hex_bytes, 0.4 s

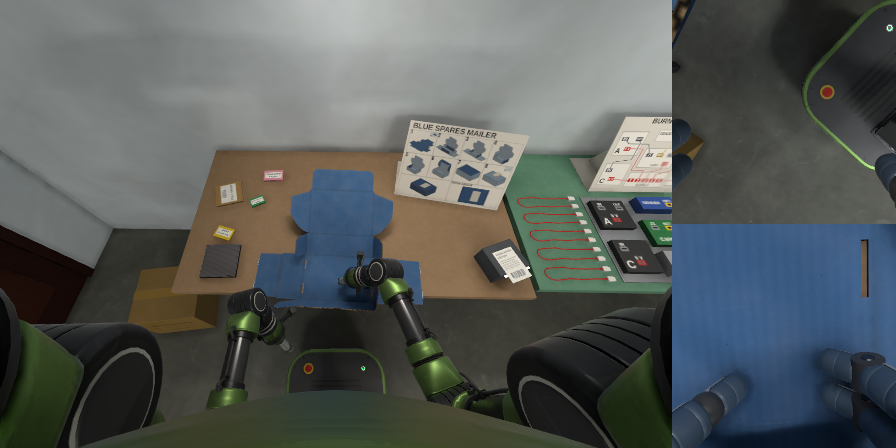R 73 930 298, 4 98 17, 100 -4 -2, 43, tips 0 -31 145, 12 29 147, -12 29 147. L -181 935 143, 1 99 12, 60 9 -80, 112, tips 0 65 146, 12 -64 147, -12 -64 147. Base. Head 0 60. Camera 1771, 0 87 50, 100 0 0

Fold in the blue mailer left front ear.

80080080080080080092280080E8048008008008007F87FE9DD7847FE7C29308271C5800800800800800800800800800800800800800800
